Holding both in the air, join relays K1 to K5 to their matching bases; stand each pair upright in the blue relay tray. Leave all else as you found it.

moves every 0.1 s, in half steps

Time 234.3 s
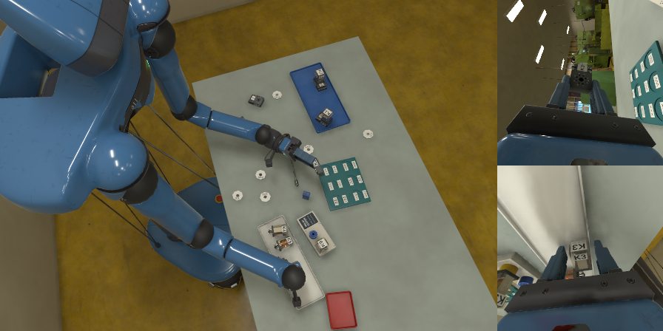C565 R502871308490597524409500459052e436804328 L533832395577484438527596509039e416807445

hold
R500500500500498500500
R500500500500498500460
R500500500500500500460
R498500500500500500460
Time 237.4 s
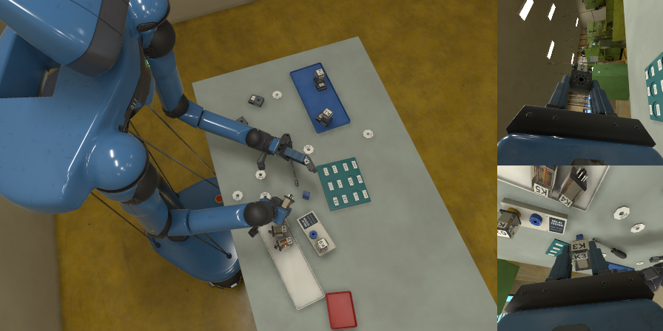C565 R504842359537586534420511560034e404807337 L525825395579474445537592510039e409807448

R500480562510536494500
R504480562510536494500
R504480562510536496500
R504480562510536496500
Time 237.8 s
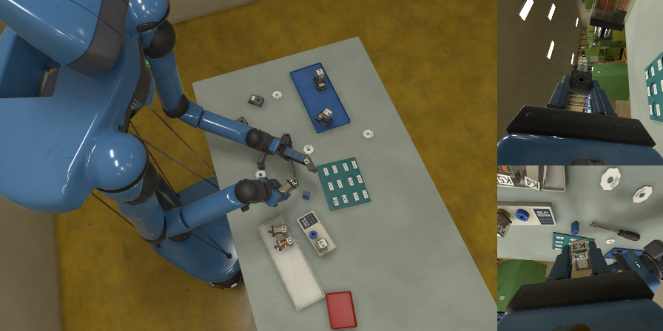C565 R504838373549583527441509580034e401806333 L525825395579474445537592510039e409807448

R508480560510534494500
R512480556510532496500
R516482547508530496500
R513488532506520498500
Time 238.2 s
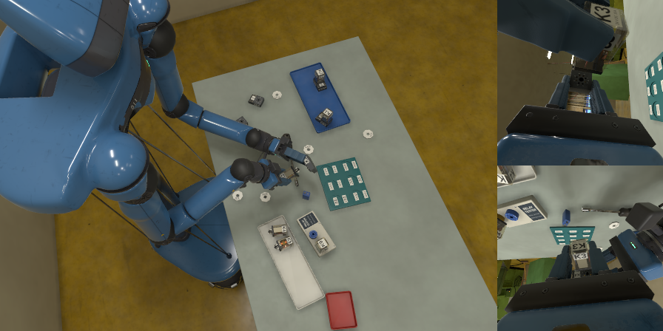C565 R507834385558579520461505592034e406807332 L525825395579474445537592510039e409807448

R509492518
R504494508
hold
hold
hold
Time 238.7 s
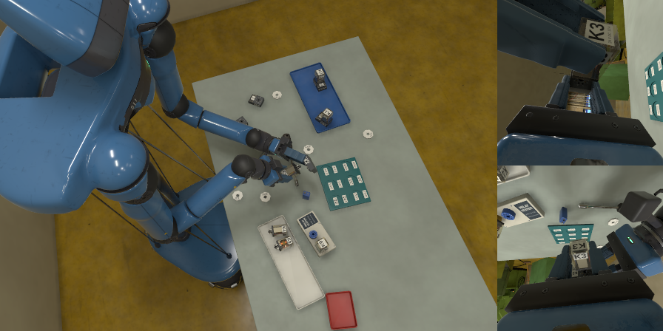C565 R508833386558579520463504593034e409807333 L525825395579474445537592510039e409807448

R500500500
hold
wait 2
R506496502
R512492504498500498500
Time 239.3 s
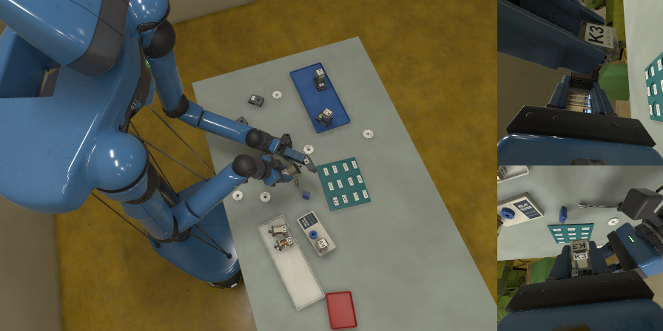C565 R508833386558579520462504593034e409807333 L525825395579474445537592510039e409807448

R514492504
R512492504498498498500
R512494504
R510494504
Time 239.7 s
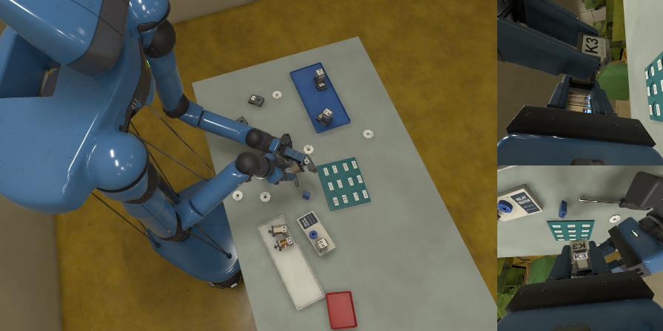C565 R511832387559579519462506592034e412807335 L525825395579474445537592510039e409807448

R508494504
R508494504
R506496504
hold
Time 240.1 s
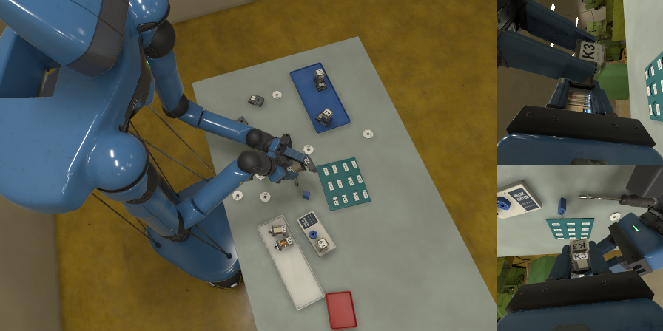C565 R513831388559579519462506592034e414807336 L525825395579474445537592510039e409807448

hold
R502498500 L496500498
R504496502
R506494504502500498500 L494502498502502500500
R508494504 L492504496502502500515
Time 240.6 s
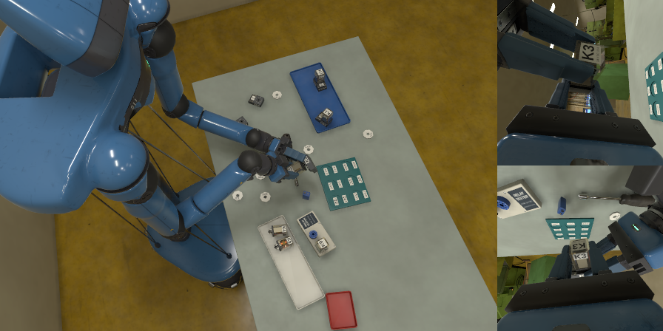C565 R513831388559579519462506592034e414807336 L525825395579474445537592510039e409807448

hold
hold
hold
hold
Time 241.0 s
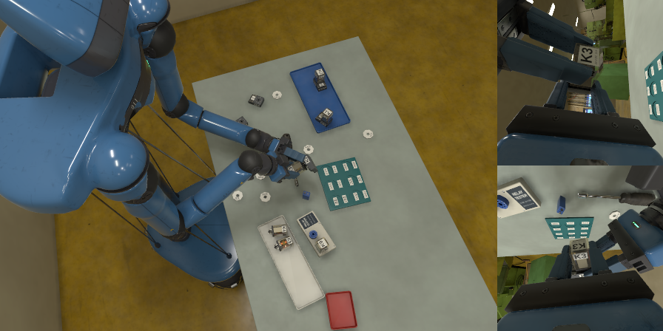C565 R514830388559579519462506592034e414807337 L525825395579474445537592510043e408807448

hold
L502498500500502500500
R504498496494492500500 L508498500500506502500
R510496490488482502500 L516498497500512506500
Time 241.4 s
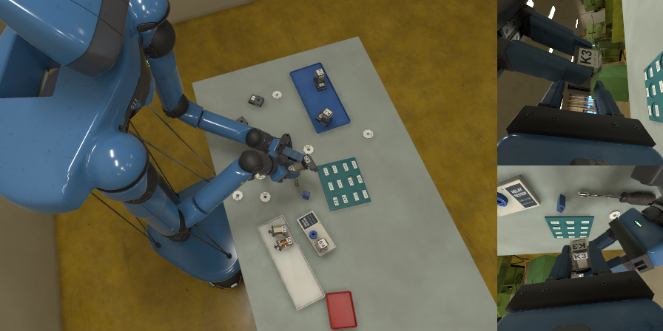C565 R514830388559579520459507591034e415807337 L525826395578475443537592510054e409807448

R516496485484476507500 L524496497500516510500
R520496485482472509500 L530496499498518510500
R521494485480470507500 L530498503498520510500
R521492485480470507500 L530498505498522510500
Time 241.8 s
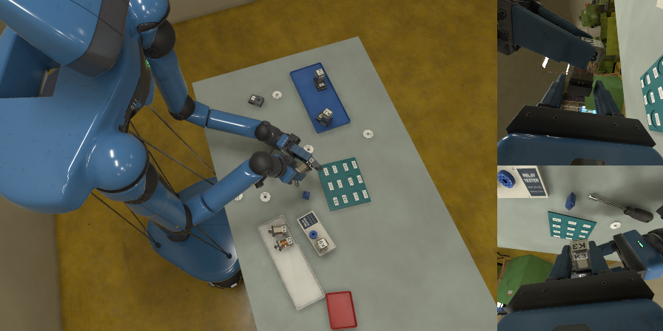C565 R518829386551584520443515581034e422807340 L530825394572479434532595505054e415807445

R524492487478470509500 L528498509496522508500
R524492489480470507500 L526498509494522506500
R522492489482476507500 L522500509496518506500
R516494491486482504500 L518500509498514504500
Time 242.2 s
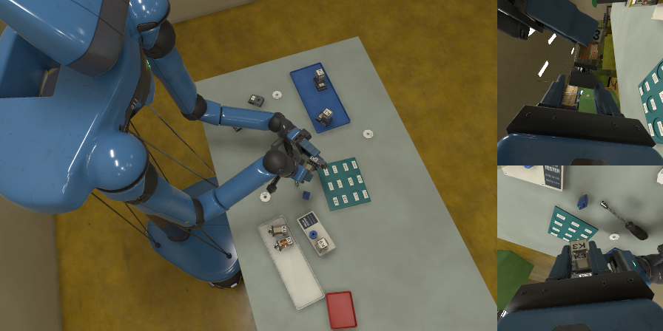C565 R524828383541590517424523561034e431806344 L537825397561481423526597496054e426807445

R508496496494488502500 L508498506498508502500
hold
R498496500 L498498498
hold
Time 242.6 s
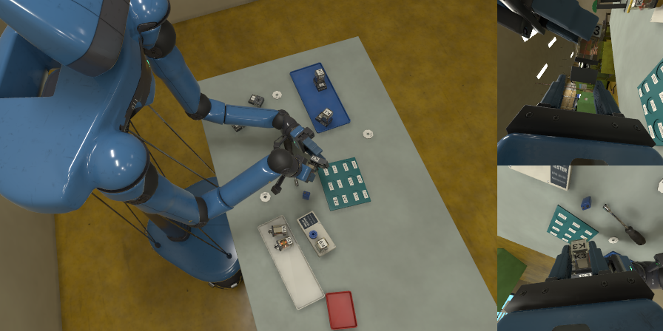C565 R525827382539591517421524556034e434805345 L538825397558481421524597495054e429807445

hold
hold
L500500500500500500460
L500500500500500500460
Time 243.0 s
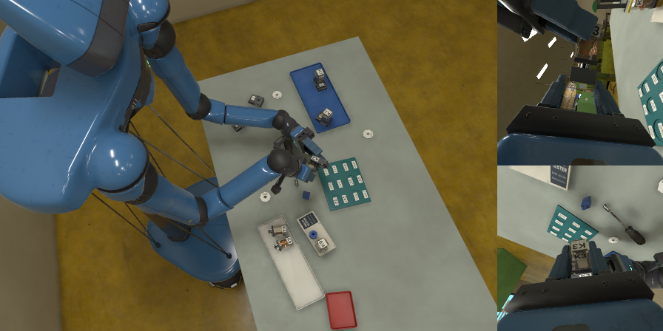C565 R525827382539591517421524556034e434805345 L538825397558481421525597495054e429807445

L498498500500500500460
hold
L500500500500500500460
L500500500500500498461
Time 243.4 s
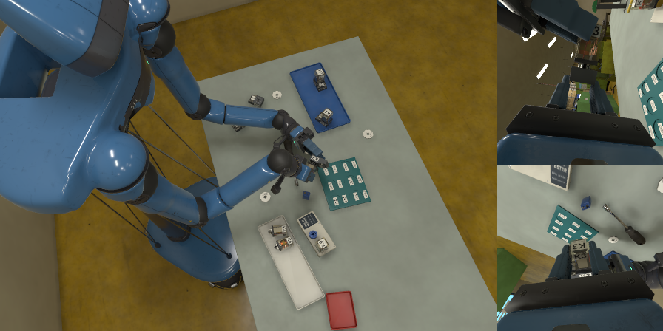C565 R525827382539591517421524556034e434805345 L538825397558481421525597495039e429807445

hold
R504496506 L496502494500502500500
R508492512502500498500 L490502490
R511490518504498496500 L483504485502504500500
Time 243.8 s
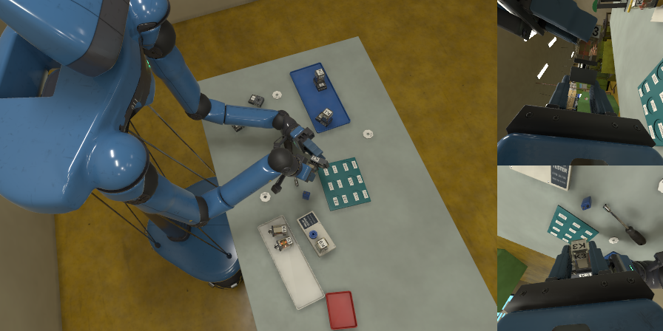C565 R525827382539591516421524556034e434805345 L538825397559481421525597495039e429807445

R515488521508498494500 L479506479502508500500
R519484525510498492500 L477508475
R523482529510496490500 L473510471502510500500
L475512473
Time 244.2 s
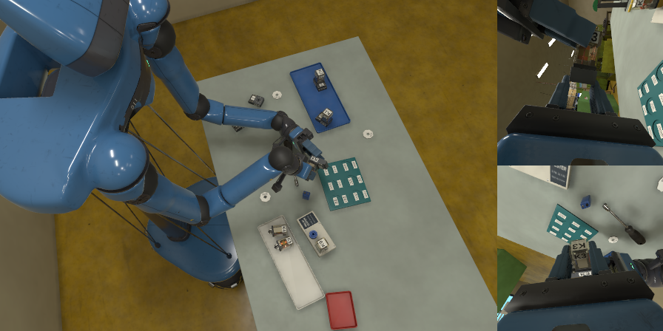C565 R525827383538591516420524556034e435805346 L537825397559480422525597494039e428807445

L475510473
R515488518508498492500 L483506479504510500500
R508494510506500494500 L490504486504508500500
R502500502504500496500 L498502494502504498500
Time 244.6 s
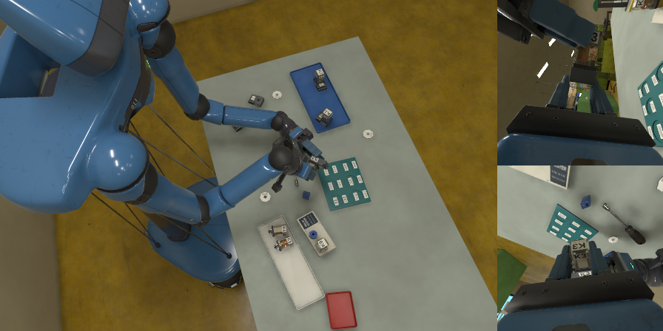C565 R525827383538591516421524556034e435805345 L537825397559480422525597494039e428807445

R498504494500500500500 L504498502
R496504494 L506496504500500500500
hold
R494502494 L504496506
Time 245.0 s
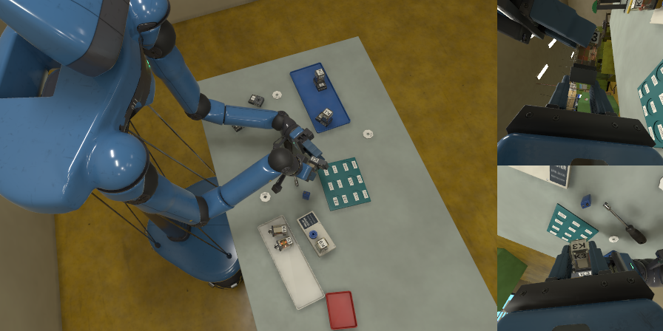C565 R526827383539590517421524556034e434805345 L537825397558481421525597495039e429807445

hold
B500500501
B496502508
B489506521
B481510535
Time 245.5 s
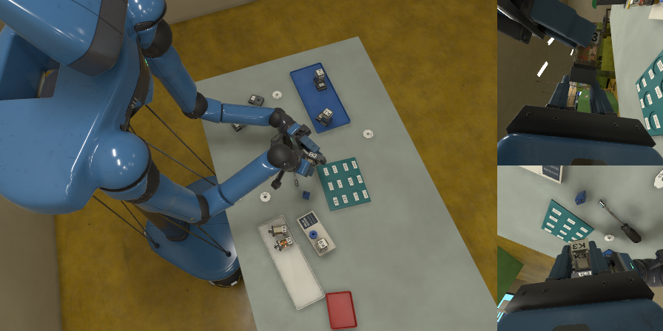C565 R524828390538591519418523553034e434805347 L535826404562481423525597496039e425807447

B474512547
B468514558
B465516565
B463517569
